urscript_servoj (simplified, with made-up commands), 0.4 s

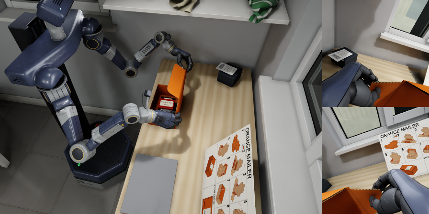R joints 43 53 -53 96 49 -61 67, 619 -128 983, 28 76 -59, 94 -34 1, 7, tips 16 39 122, 21 59 124, 4 63 125, -13 63 122, -28 65 109. L joints 17 41 -1 93 38 -82 37, 618 194 984, 28 -76 -59, -94 -34 -1, 1, tips 16 -44 121, 21 -58 123, 4 -61 124, -13 -64 122, -28 -65 109. Torso joints 487. Base. Camera 723 -834 1872, -15 63 -76, 97 22 -1
right: servoj([0.7563, 0.9331, -0.9240, 1.6803, 0.8521, -1.0573, 1.1675])
right: rq_move(237)
right: set_thumb([0.016, 0.039, 0.122])
right: set_index([0.021, 0.059, 0.124])
right: set_middle([0.004, 0.063, 0.125])
right: set_ring([-0.013, 0.063, 0.122])
right: set_little([-0.028, 0.065, 0.109])
left: servoj([0.3048, 0.7241, -0.0170, 1.6239, 0.6711, -1.4322, 0.6419])
left: rq_move(253)
left: set_thumb([0.016, -0.044, 0.121])
left: set_index([0.021, -0.058, 0.123])
left: set_middle([0.004, -0.061, 0.124])
left: set_ring([-0.013, -0.064, 0.122])
left: set_little([-0.028, -0.065, 0.109])
set_torso([0.487])
set_base([0.000, 0.000, 0.0000])

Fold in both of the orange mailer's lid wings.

right: rq_move(247)
right: set_thumb([0.016, 0.046, 0.120])
right: set_index([0.020, 0.056, 0.123])
right: set_middle([0.004, 0.061, 0.124])
right: set_ring([-0.013, 0.060, 0.122])
right: set_little([-0.027, 0.062, 0.109])
left: rq_move(254)
left: set_thumb([0.017, -0.052, 0.118])
left: set_index([0.021, -0.053, 0.122])
left: set_middle([0.004, -0.057, 0.123])
left: set_ring([-0.013, -0.061, 0.121])
left: set_little([-0.027, -0.060, 0.109])
set_base([0.000, 0.000, 0.0002])
